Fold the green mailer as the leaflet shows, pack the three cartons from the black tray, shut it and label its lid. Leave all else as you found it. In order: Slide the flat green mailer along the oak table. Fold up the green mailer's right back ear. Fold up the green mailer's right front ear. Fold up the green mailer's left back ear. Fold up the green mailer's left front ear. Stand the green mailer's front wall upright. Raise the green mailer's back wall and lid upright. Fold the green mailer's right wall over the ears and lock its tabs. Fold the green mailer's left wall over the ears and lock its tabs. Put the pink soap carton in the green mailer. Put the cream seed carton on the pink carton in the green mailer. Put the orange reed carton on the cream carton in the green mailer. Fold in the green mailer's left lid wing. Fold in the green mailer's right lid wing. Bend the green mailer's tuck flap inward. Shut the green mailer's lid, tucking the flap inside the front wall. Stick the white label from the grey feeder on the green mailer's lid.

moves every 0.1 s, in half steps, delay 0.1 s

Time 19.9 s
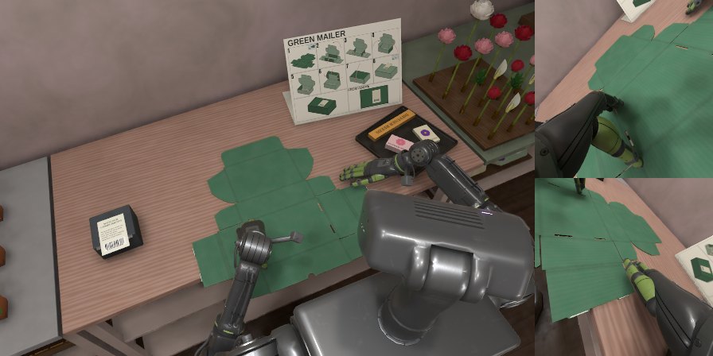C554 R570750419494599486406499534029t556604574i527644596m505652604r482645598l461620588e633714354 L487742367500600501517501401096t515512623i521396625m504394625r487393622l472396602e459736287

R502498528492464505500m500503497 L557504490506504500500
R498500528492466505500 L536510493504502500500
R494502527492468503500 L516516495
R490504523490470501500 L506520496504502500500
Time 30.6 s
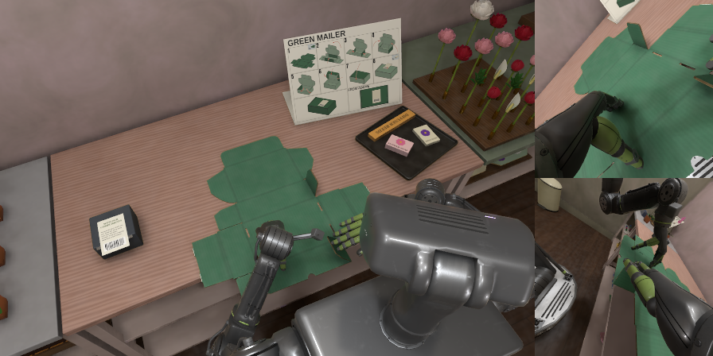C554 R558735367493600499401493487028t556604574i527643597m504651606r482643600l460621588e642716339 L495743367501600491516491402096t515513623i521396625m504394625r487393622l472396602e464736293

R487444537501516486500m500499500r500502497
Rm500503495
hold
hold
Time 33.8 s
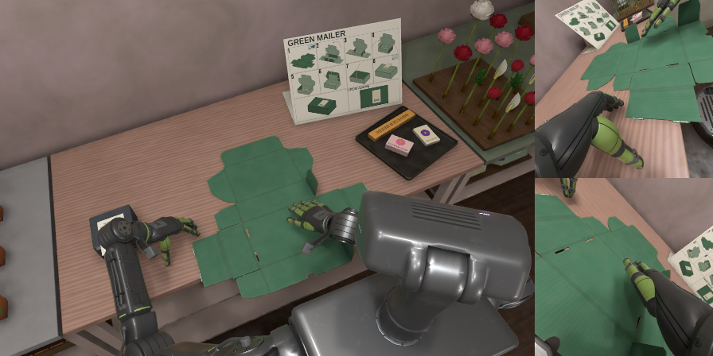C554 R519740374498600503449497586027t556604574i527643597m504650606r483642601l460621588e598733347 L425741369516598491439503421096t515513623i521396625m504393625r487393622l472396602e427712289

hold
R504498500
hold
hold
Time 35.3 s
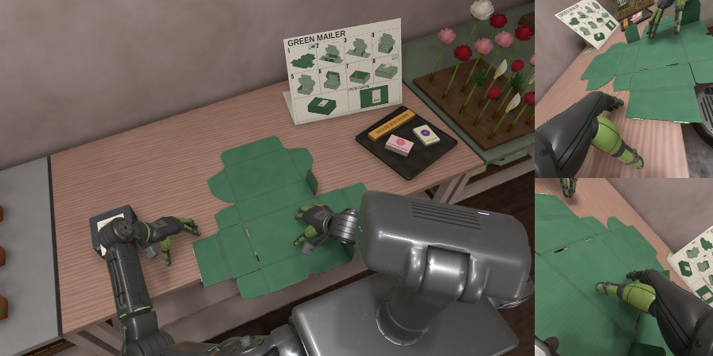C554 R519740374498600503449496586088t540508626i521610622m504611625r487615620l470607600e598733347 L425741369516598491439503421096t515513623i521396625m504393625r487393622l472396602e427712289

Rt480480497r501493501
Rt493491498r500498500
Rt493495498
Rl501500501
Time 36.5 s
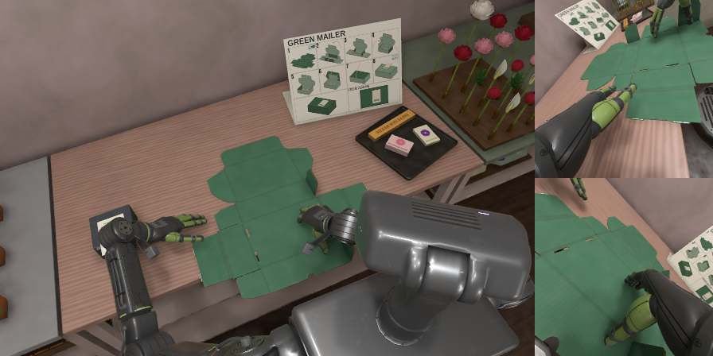C554 R519740374498600503449496586096t515488623i521606624m504606625r487607621l472604602e598733347 L425741369516598491439503421029t560398575i526360602m504350605r483358600l462381590e427712289

L502500500t495498499
R502510500 L500524502498504500500
R502522500 L501550508498508500500t498499500
R502526500 L499544518496518496500l499497496
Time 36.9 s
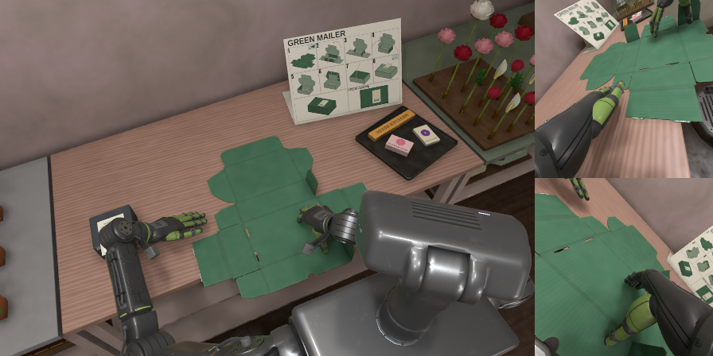C554 R519742374498600503449496586096t515488623i521606624m504606625r487607621l472605602e599733346 L425746370516598490437502422029t555396574i526359601m504346602r482355598l461381590e428713291

R502522500 L496520524494526494500
R504518498506500504500 L496502522496524494500l499497496
R506516496515500507500 L497500514498518496500
R505518492523500508500
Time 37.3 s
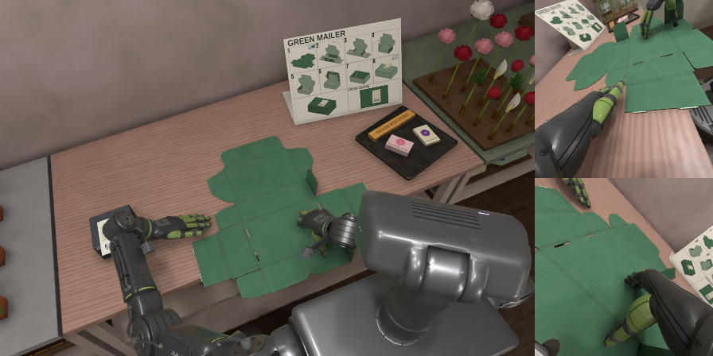C554 R519746374495599509449490586096t515487623i521606624m505606625r487607621l472605602e603734343 L424750375518597483424503435029t555396575i526359600m504346602r482355598l461380589e430707304

R505520492527500508500m499501501 L504498502
R506518494519500507500t501502501 L515500507502502498500
R504514496508498503500 L529504516504504494500
L536506521506504494500
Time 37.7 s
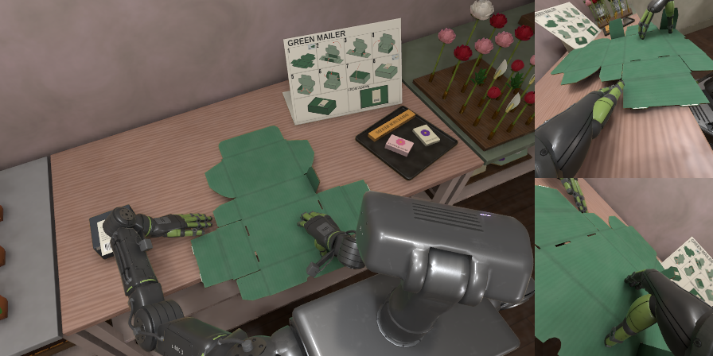C554 R519747374490597524451474583096t514488623i521606624m504607625r487607621l472605602e608735339 L426751376519597484423504436029t555396575i526359600m504346602r482355598l461380589e431708306

R502510502494500496500 L536508519508504493500
R502508506481502491500 L525506512508502495500
R501506508471502488500m501500501 L511504507510500497500
R501506510467500484500 L504500504510500497500
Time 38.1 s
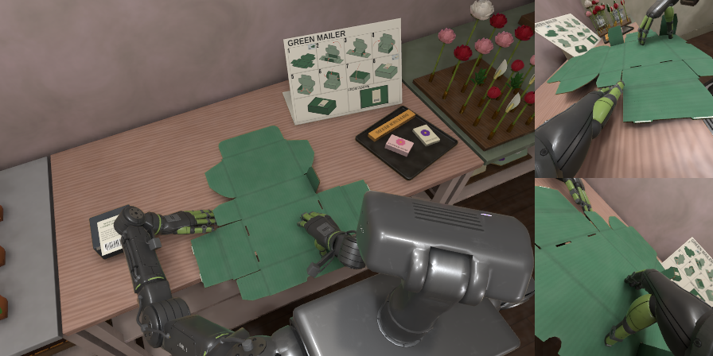C554 R519746374493599514450484585096t514488623i521606624m504606625r487607621l472605602e604735341 L432753379523597490422512438028t555396575i526359601m504346602r482355598l461380589e433710306

R501508510467500484500t502501500m500500501 L504498500508500497500i501496495m500501500
R501512508467502482500 L504494500508498499500i500497496
R500518506466502480500t501502501 L504494500508498501500m501499498
R502522504473500484500t500499500 L502496500m501498498
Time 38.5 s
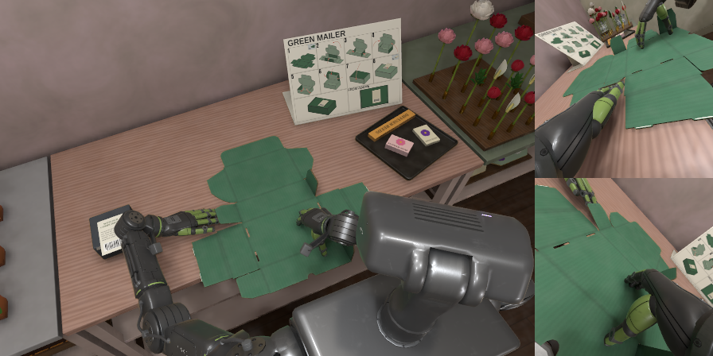C554 R518744375502600495450505586096t516489623i521606624m504604624r487607621l472605602e595733347 L433752379524597496423516439028t555396575i526359600m504348603r482355598l461380589e433712303

Rt499499500m500503502 Lm501498498
Rm500505503 Lm501499499
Lm501499499
R508530495487500491500m500507503
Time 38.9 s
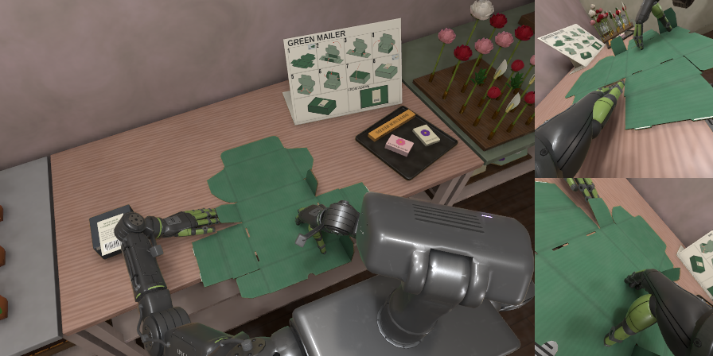C554 R518743375503600493449508586096t515488623i521606624m504603624r487607621l472605602e594733348 L433752379523597496423516439028t555396575i526359600m504347602r482355598l461380589e433712303

hold
Rm500508502 L500500504
L500500506
Rm500508501
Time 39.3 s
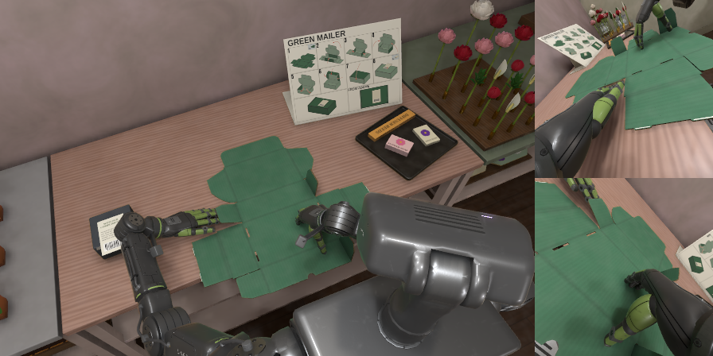C554 R518743375504600494450507586096t515488623i521606624m504604626r487607621l472605602e594733348 L433752379524597496423516439028t555396575i526359600m505347602r482355598l461380589e433712303

Rm500509501 Lm500499499
hold
Rm499510500
L510492505
Rm499511500 L527472508504498504500
L543462513506496506500m500499499
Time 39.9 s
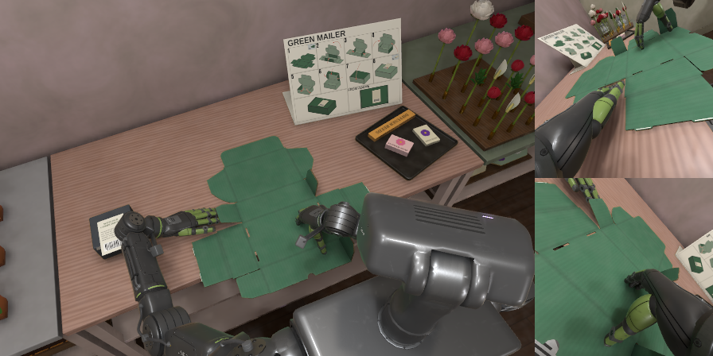C554 R518743375504600494450507586096t515488623i521606624m504604626r487607621l472605602e594733348 L434750380523597497423516439029t555396575i526359600m505347602r482355598l461380589e433713302

Rm500511499 L553466516507494508500
Rm500512499 L559478518507494508500
L564492521507494508500m501498497
L560506522505492510500m501499498
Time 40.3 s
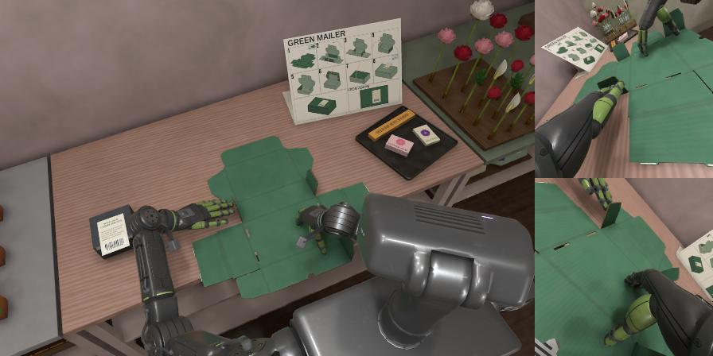C554 R518743375504600494450507586096t515488623i521606624m504605625r487607621l472605602e594733348 L447744383516599504425515435029t555396575i526359600m504347602r482355598l461380589e436718298

Rm500512499 L553514518503492510500m501498497
L541520515501494508500m501499499
L531526512498496506500
L523528508498496506500
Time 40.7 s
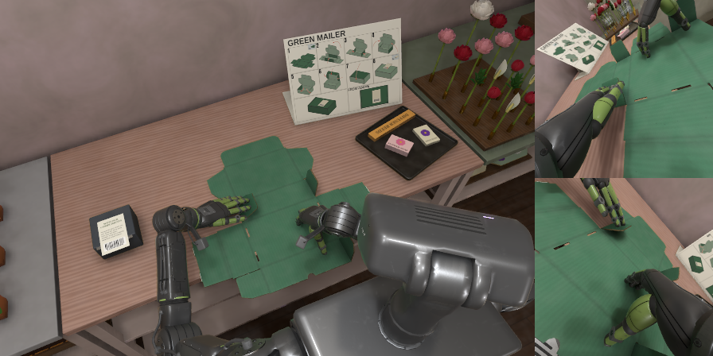C554 R518743375504600494450507586096t515488623i521606624m504606625r487607621l472605602e594733348 L456747385510599506428512432029t555396575i526359600m504345600r482355598l461380589e440722298

L521528509498496506500m501501501
Rm500512499 L517522507498498506500
L508512505
Rm500513499 L496490502i501498497m500501502
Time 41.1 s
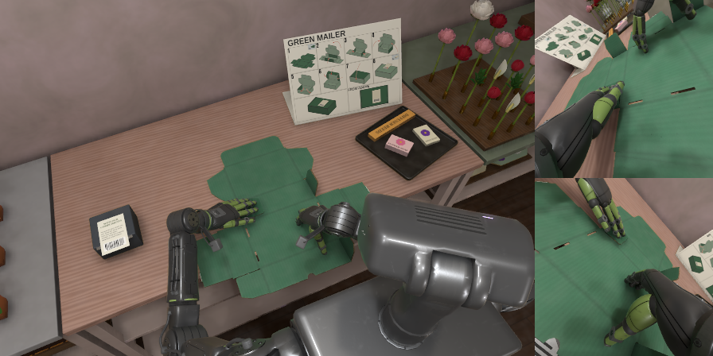C554 R518743375504600494450507586096t515488623i521606624m504606625r487607621l472605602e594733348 L460751386506600506429508430029t555396575i526359600m505345600r482355598l461380588e442723297

L482454497m500502502
L467428488i501497496m500502502
L454430475500500498500i500497496e471480488
L443448462502500496500
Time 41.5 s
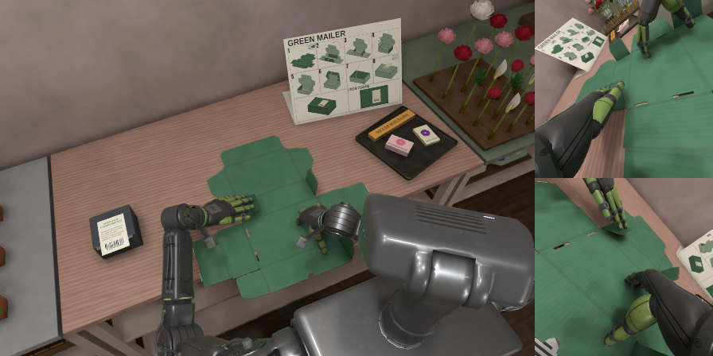C554 R518743375504600494450507586096t515488623i521606624m504606625r487607621l472605602e594733348 L454739383507600506429509430028t555396575i527359600m505347602r482355598l461380588e437720296

L434464449504500496500
Rm499513500 L442478454504500496500
L470490478m500499500
L494498498
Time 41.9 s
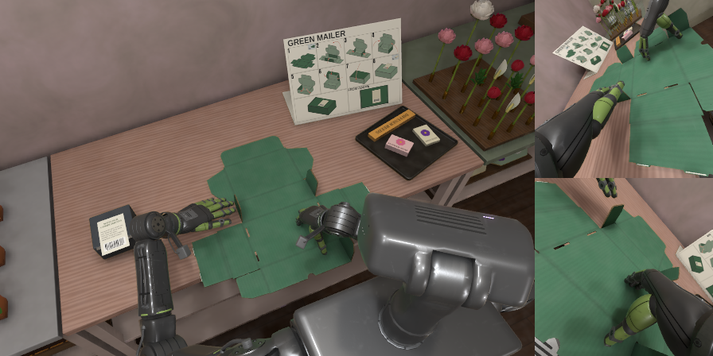C554 R518743374504600494450507586096t515488623i521606624m504606625r487607621l472605602e594733348 L443733373509599509429513431028t555396575i526359600m505347602r482355598l461380588e432717288

Rm500513499
hold
Rm500514498
hold
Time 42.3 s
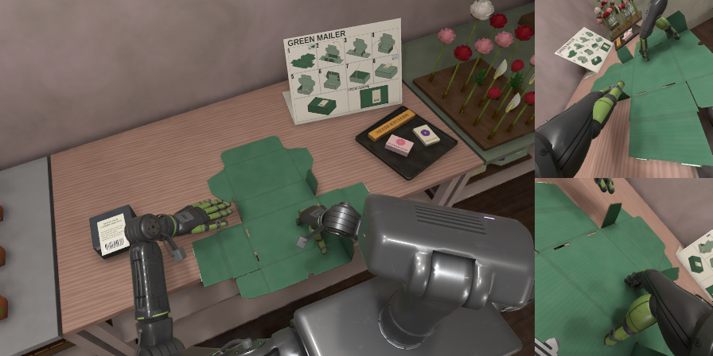C554 R518743375504600494450507586096t515488623i521606624m504606626r487607621l472605602e594733348 L443733373509599509429513431029t555396575i526359600m505346602r482355598l461379588e431717288

L498502506
L498504506
Rm500514498
hold
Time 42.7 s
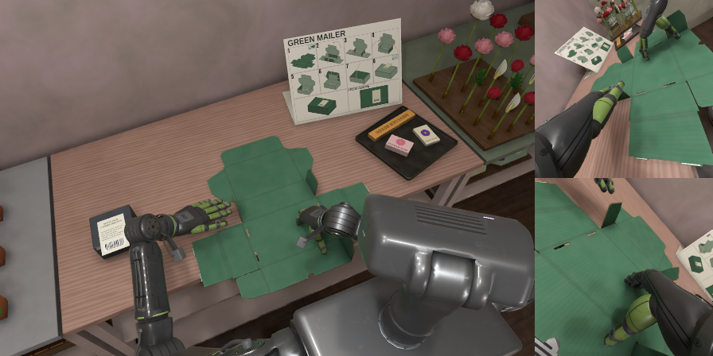C554 R518743375504600494450507586096t515488623i521606624m504606625r487607621l472605602e594733348 L443734374509599509429513430029t555396575i526359600m505346602r482355598l461379588e432717288

Rm500515498
R504530504 L500502500
R504516504 L496508468500500498500
R502500502483500491500 L491514430
R496492502477500488500m499512498e468486524 L491518410502500498500
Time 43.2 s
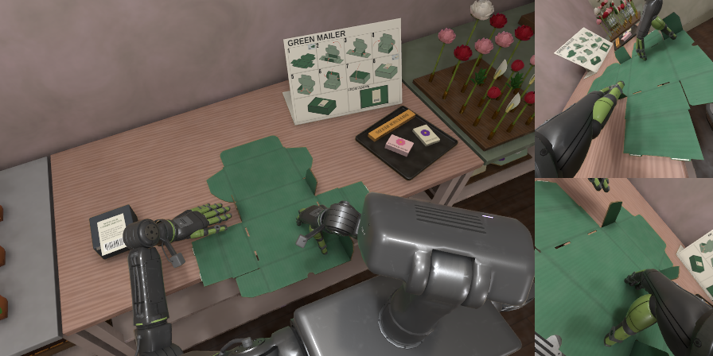C554 R519743375506599491450511586096t515488623i521606624m504616624r487607621l472605602e593733349 L442735366510599509429513430029t555396575i526359600m505346602r482355598l461379588e431719280

R492486501473500484500e457476539 L495518406
R490486499471500482500m500499500e457468547 L501520406e515506405
R488488499469500482500m501496501e473446570 L509522407500500498500
R488490499467500482500m502493502e484432579 L515526409
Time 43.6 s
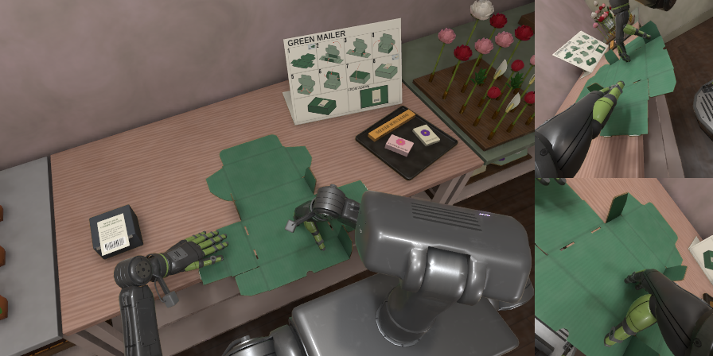C554 R516739375518594470453535581096t515488623i521606624m501620623r487607621l472605602e586725360 L442741343511599511430516431029t555396575i526359600m505346602r482355598l461379588e433720258

R490492499464500481500m503490503e483432567 L515528411
R490494495464500481500m504489503e478442552 L515530411500502500500
R491496493464500481500m505487504e475450540 L518532412
R491496493464500481500m504488503e472456530 L519544424500500498500
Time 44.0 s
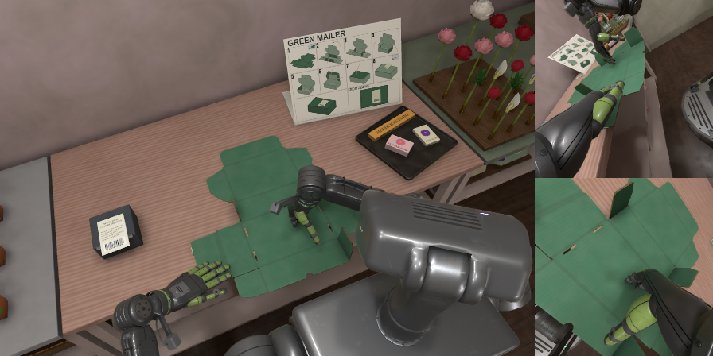C554 R513736374528584453458555572096t515488623i521606624m503611625r487607621l472605602e581711373 L444747326511599511429516431029t555396575i526359600m505346602r482355598l461379588e443720238

R491496493467500482500m503491502e470458522 L518558441502500496500
R494502496475500488500e479470516 L517572461502500496500
R498510500485500493500i501499501m500499500 L522578476502500498500
R502520498m499503499e498496504 L544558497504500496500
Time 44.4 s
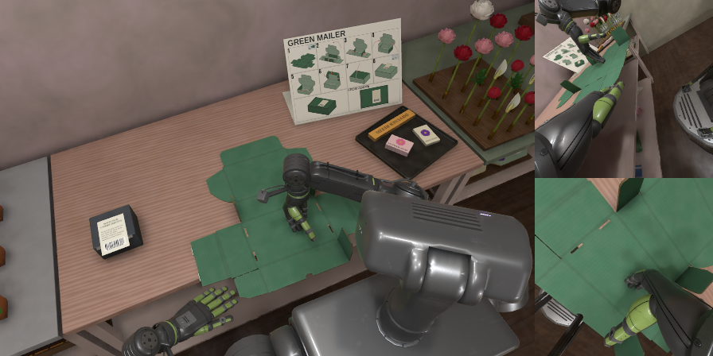C554 R511735373535572440464569562096t515488623i520603625m506602626r487607621l472605602e577705376 L448762317514598513430519431029t555396575i526359600m505346602r482355598l460379588e455722230

R504530494i502503500m498504499e504498502 L563528515506500494500
R507530491i503506498m498506499e504504498 L549510516
Ri503509497m499508499r501503500 L519502509502500500500
Ri504511496m498510498r501504500
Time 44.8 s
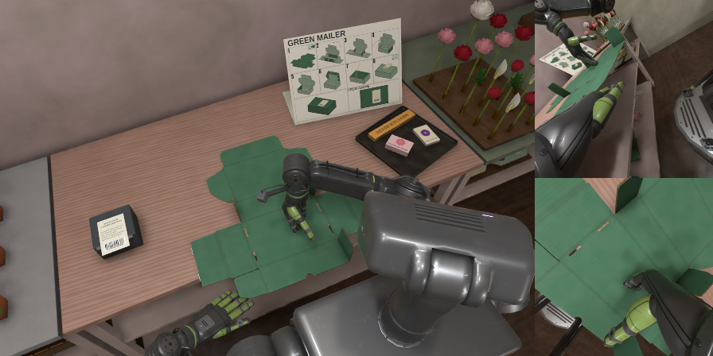C554 R511736374533574442463567564096t515488623i519598626m505600626r487603622l472605602e578703377 L457766319517597516430523432029t555396575i526359600m505346602r482355598l461379588e460725230

Ri504513496m498511498r501505500
Ri504514495m498512498r501506499 L500498502
Ri505515494m498513498r501507499
Ri505516494m498513498 L500498502
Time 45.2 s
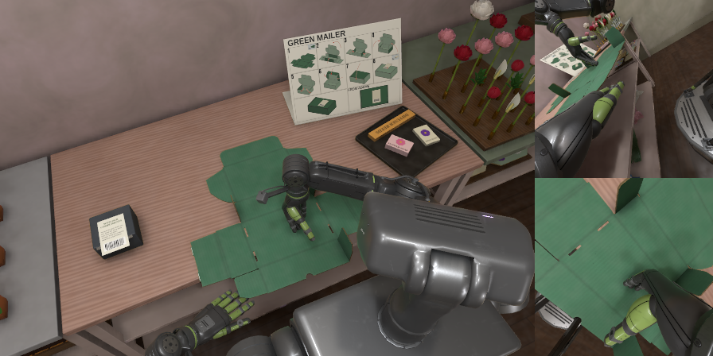C554 R511736374534574442463567564096t515488623i520599626m505601625r487604622l472605602e578703377 L457766319517597516430523432029t555396575i526359600m505346602r482355598l460379588e460725230

Ri505517493m498514498r501507498 L500496502
R508528493488500495500i505518493m498515498r501507498
Ri505518493 L500498502
Ri504518492m498515497r501507498
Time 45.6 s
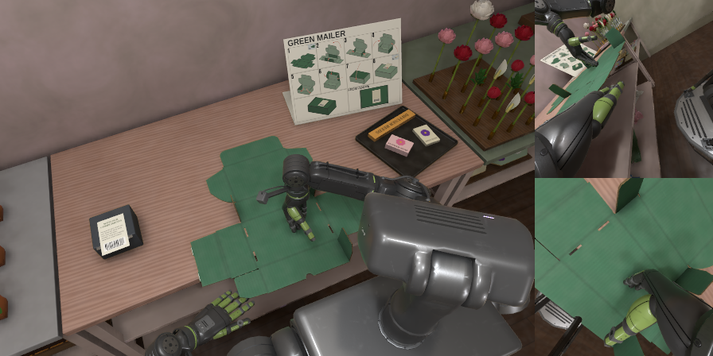C554 R511736373534574442463567564096t515488623i521602625m504603625r487606622l472605602e578703377 L457766318517597516430523432029t555396575i526359600m505346602r482355598l461379588e460724229

Rm498516497
Ri504518492 L498490506
Rm498517497 L493464509500504500500
L491444513500508500500
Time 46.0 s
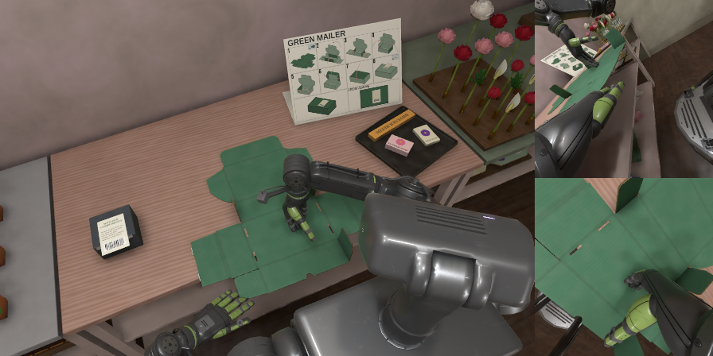C554 R511736373534574442463567564096t515488623i521603624m504603625r487606622l472605602e578703377 L456761319517597516429523434028t555396575i526359600m505347603r482355598l460379588e458724230

Rm497518497 L495438516498510500500
R506530496i504515493 L508440522498512498500m499503503e466498523
Ri504514494m497519496r501507497 L522448526500514498500m499499498
Ri504512495 L537458533500516500500
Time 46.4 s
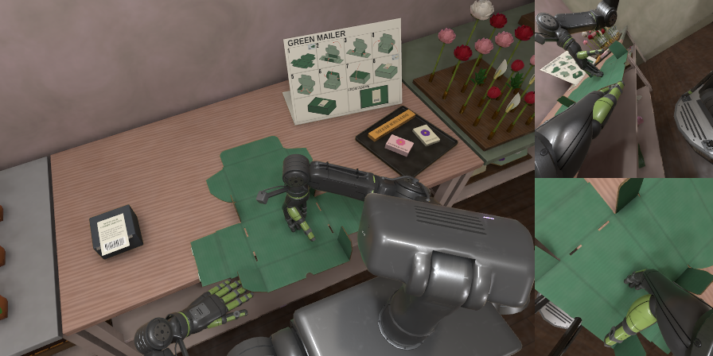C554 R511736373534574442463567564096t515488623i522604623m504603625r487606622l472605602e578703377 L458750322518597514424523439026t555396575i526359600m504351607r482355598l460379588e450723235

Ri503509498m498520496r502507497 L547474537500516500500m500495493
Ri502506499m498521496 L551492536500516498500
Ri502503500m498522495 L549508535500514498500
Ri502502500 L542518529500512500500m500499498
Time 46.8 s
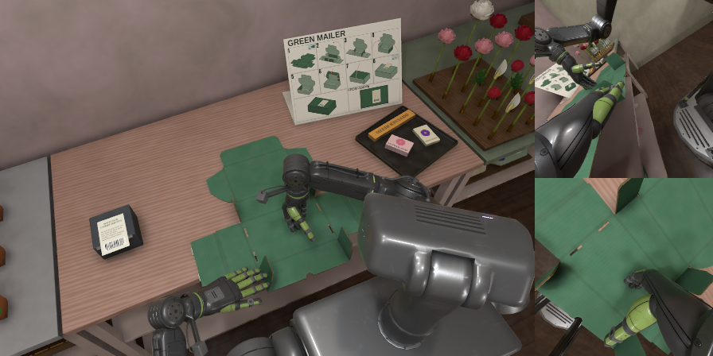C554 R511736373533574442463567564096t515488623i522604624m503603626r488607621l472605602e578703377 L470748330520597511417523450029t555396575i526359600m504346600r482355598l460379588e446725243

Ri501500500m499524494 L534524522500508502500m500499499
Ri501499501 L523526518498506502500m500501501
Ri501498501m499525493r500506499 L519526515498504502500m501500501
Ri501496501m499526493 L515524513498504504500m501501502
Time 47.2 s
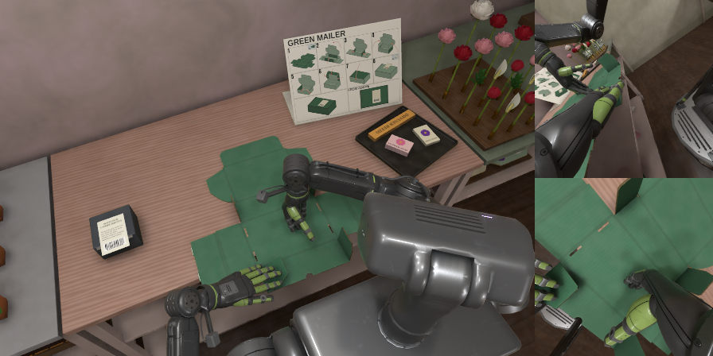C554 R511736374533574442463567564096t515488623i522602625m503602626r488607621l472605602e578703377 L475753333519598510414521453029t555396575i526359600m504346600r482355598l460379588e448728248

Ri501495501m499527493 L511518509m501500500
Ri499500500m500527492 L510510499500502498500
Ri499505499m500528492 L515508481503506492500l500498497
Ri499506499 L521508464507508485500e527498458
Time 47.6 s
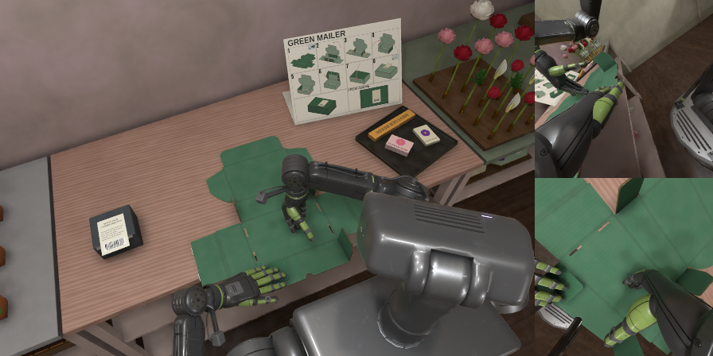C554 R511736373534574442463567564096t515488623i522602625m503603626r488607622l472605602e577703377 L478756330523597511413525457029t555396575i526359600m505346600r482355598l461379588e449728246

Ri499505499m500529491r499506498 L531508452510512477500e536496447
Rm500529491 L538508445512514473500m500500501
Ri499505498m500529491 L540508447512514471500m500500502r501500500
Ri500506498m501529491r499504499 L533506461510510475500
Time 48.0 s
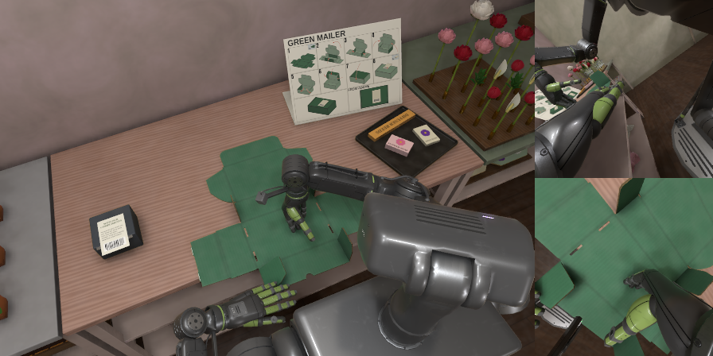C554 R511736373534574442463567564096t515488623i521603625m503604625r488608621l472605602e577703377 L487757318543589516417546468029t555396575i526359600m505345601r482355598l461379588e457726235

Ri500506498m501529491 L517502483505506486500
hold
Ri500507497m501530490r499503500 Lm500500499
Rm502530490
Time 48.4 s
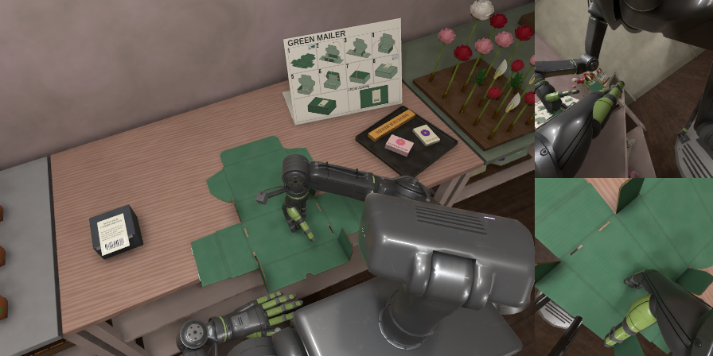C554 R511735373534574442463567564096t515488623i521603625m503604625r488608621l472605602e578703377 L488757317546587517418549470029t555396575i526359600m505346602r483355597l461379588e459726233

Rr498502500 Lm499500500
Ri500508497 L500500504
L500502506m500501501
Rm502530490
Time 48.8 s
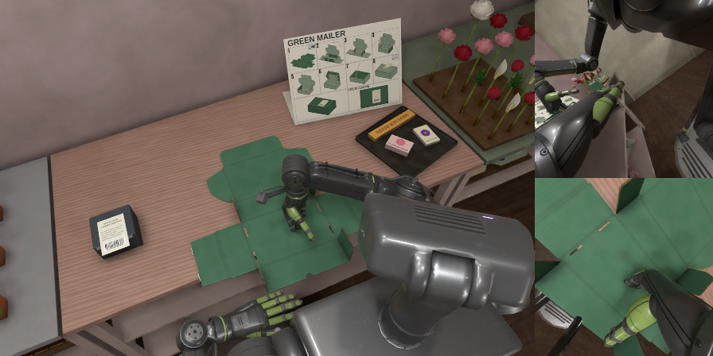C554 R511735373534574442463567564096t515488623i521604625m503605625r488608622l472605602e578703377 L488758317546587517418549470028t555396575i526359600m504347602r483355597l461379588e459726233

Ri500508497
Rr498501499
Ri501508497
Rm503529490 L500500504
Ri501509496 L507502520508502497500
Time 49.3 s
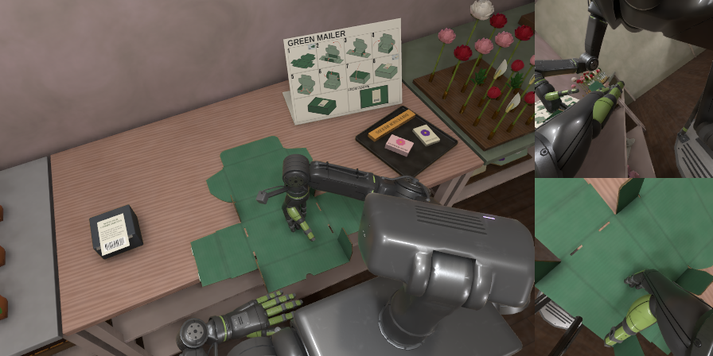C554 R511735373533574442462567564096t515488623i521604625m504605625r486609621l472605602e578703377 L488758317546587517418549470028t555396575i526359600m505347602r483355597l461379588e459726233

R508530495r500500501e502502500 L517506541516504497500
Re502496504 L520502549518504495500
R506528498i500509496r501499501 L516492549516504495500
Ri500510496r500498501e502500500 L505480544
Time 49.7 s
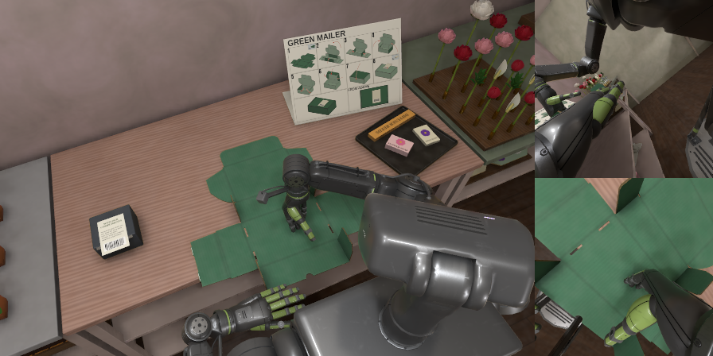C554 R511735373534574442463567564096t515488623i522604625m505606624r487608621l472605602e578701379 L492757326550583526419555479028t555396575i526359600m505347602r483355597l461379588e461731240

Rm502528491 L497468540502502498500
Rr501498500 L489464541496500496500
Rm502527492r501500500 L483462545490500497500l498498496
Ri500509496m501526492 L480466550488500497500l497497496
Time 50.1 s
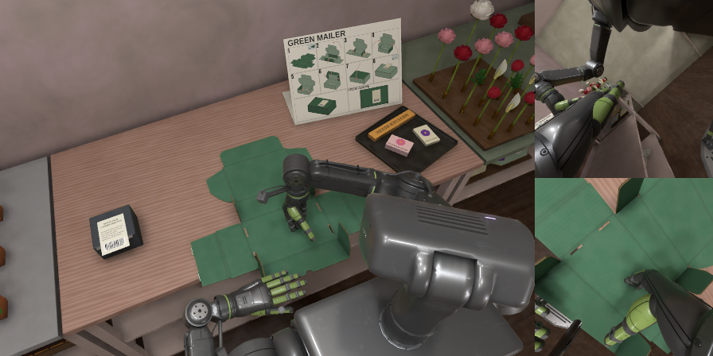C554 R511735373534574442463567564096t515488623i521606624m504607624r487606622l472605602e579700379 L491750334551582525420556480028t555396575i526359600m505347602r483355597l462379588e457733249

L478474554486500495500l497497495
Rm501525493 L478482556484498495500l497498495
Ri500509496 L478490558482498495500l498499496
L478500558481500493500l498499496
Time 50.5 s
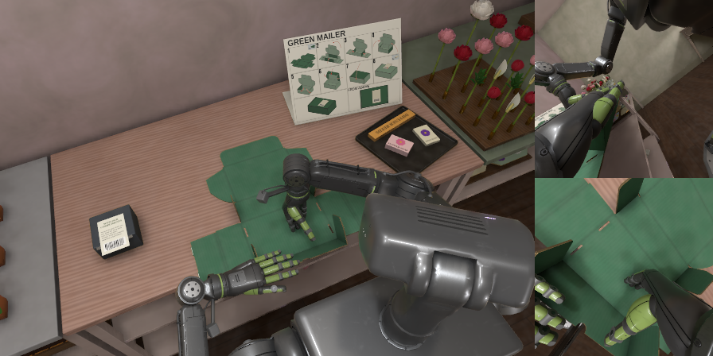C554 R511735373534574442463567564096t515488623i521605624m504606624r488607622l472605602e579700379 L487745343553583519421556476028t555396575i526359600m505347602r483355597l460377586e451733262

Rm501525494e500506498 L476508558481500493500l499499496
Rm501524494 L483516547482500495500
R508528495492498495500e504502500 L493522535484500495500
R512530493496490498500i500511495e514494505 L499520520l500501498
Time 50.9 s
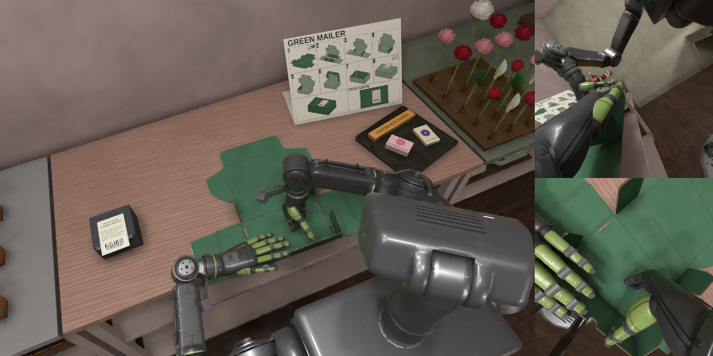C554 R511735373534574442462567564096t515488623i521605625m504605625r488607622l472605602e579698380 L484746354557582508424557469029t555396575i527357598m505347602r483355597l459377582e449733274

R515530491502482504500e525490508 L501516508494498498500l500499498
R519532489507476508500i500511495e528498504 Li499500499
R521534488507472508500e530508500 Li499503503l500499500
R521534488507470508500i501509496m501524494 L502512502494500502500i499500499
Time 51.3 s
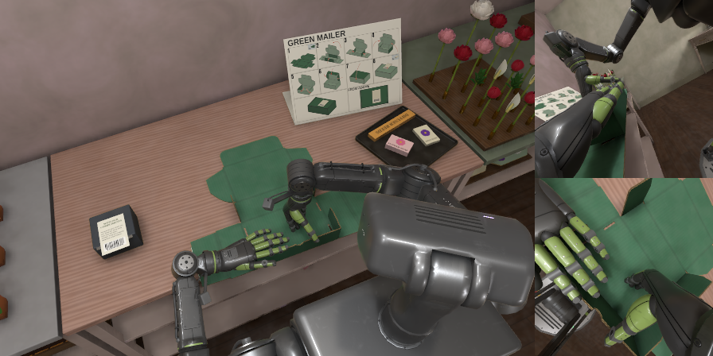C554 R513737373535582454449558564096t515488623i520608623m504605624r488607622l472605602e586695382 L484747355558581508425558468030t555396575i527356596m505347602r483355597l459376580e450733275

R521532488509470507500i501507497 Li499500499r499501500
R517530489502480504500i501504498 Li499500498l501500501
Ri500495502 Li498501499r499501500l501500502
Ri500492504m502520496 Li498503502r500501502l501501502
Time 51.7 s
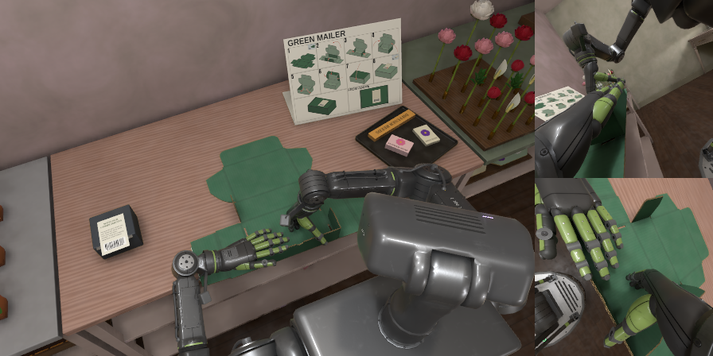C554 R515738372534589469435546560096t516486623i521614620m503609623r488607622l472605602e591696382 L484747355558581507425557468030t555396575i528356596m505347602r482356597l460376581e450733275

Rm502518496 Li498501498r500501502
Rt499502501m502516497 L500512502i498502500
R508528495489498491500m502515498 L491486513490496503500i499500498r500499500l500501502
Ri500501500m502514499 L480454524482490505500i500500497l500501503
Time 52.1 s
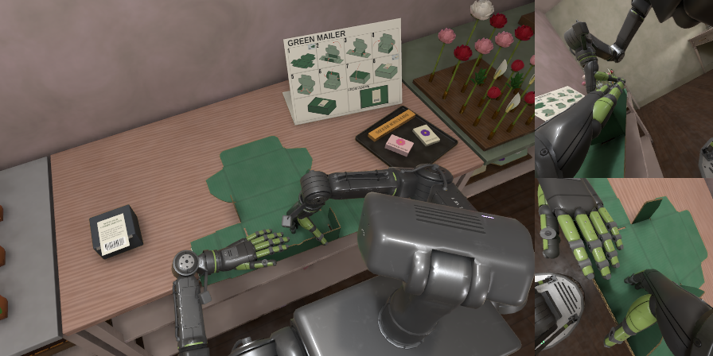C554 R515738372534589470434545560096t515487623i521605625m504611623r488607622l472605602e591696382 L484747355558581507424556467030t555396575i526356595m505347602r482356599l460377583e449733276

R508528495t499503501m501513499 L467440539476484506500i500501501r500499499l500502503
R508528495489496491500m501512499 L458446549472482504500i501501503l500501501
R510530495489494491500t498504501m501512498 L456458557470482502500i501500503
R512530497489492491500t498506502m502511499 L461468563468482500500i500502503l500499499
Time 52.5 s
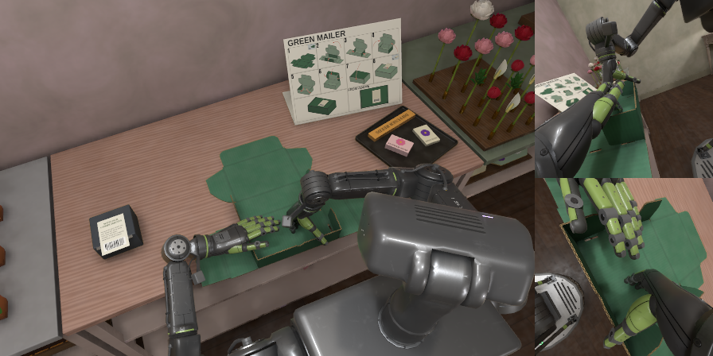C554 R515738372534590471433544560096t516485622i521606624m504610625r488607622l472605602e591696382 L475734365555584497428545447029t555396575i527357597m505347602r482355598l460378586e442727287

R514530497489488491500m502511499 L471484568467484494500i500500501
R516530499489484491500t497506502m502511499 L479498572469484490500i500499500
R518530499489482491500t496508502m503510499 L481504576471486488500
R518532499491480493500t494509502m503510499 L483506575471486486500i500499499
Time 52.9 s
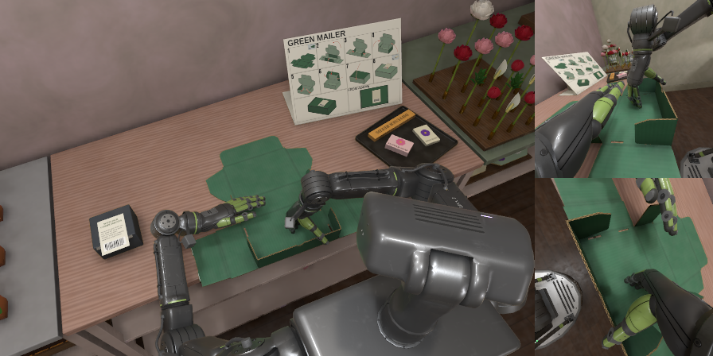C554 R516738373536590475428544553096t519484622i521606624m503609625r488607622l472605602e592695383 L469732380561577484438534429030t555396575i527356597m505347602r482355598l460377585e441720303

R520532499491478493500t493510503m503509499 L485508575471486486500i500500499
R522534500491476493500t492512504 L487510571473486488500i500500499
R520534501491482493500t491514504m504507499 L493520547481490491500
R518534497491492493500t490515504 L501534518490494497500
